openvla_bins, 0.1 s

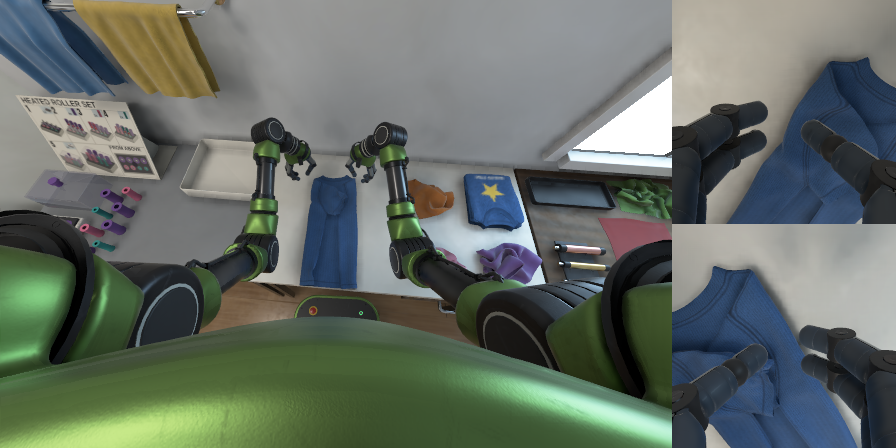R 91 -185 859, 0 41 91, 91 38 -17, 23, tips 0 -20 146, 12 19 146, -12 19 147. L -131 -193 864, 0 40 92, 94 -30 13, 24, tips 0 21 146, 12 -20 146, -12 -19 147. Base. Head 3 66. Camera 1600, 0 -41 -91

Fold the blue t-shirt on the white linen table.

128 127 129 128 128 128 46 128 128 128 128 128 128 128 128 128 128 127 129 127 128 128 47 128 128 128 128 128 128 128 128 128 128 128 128 128 128
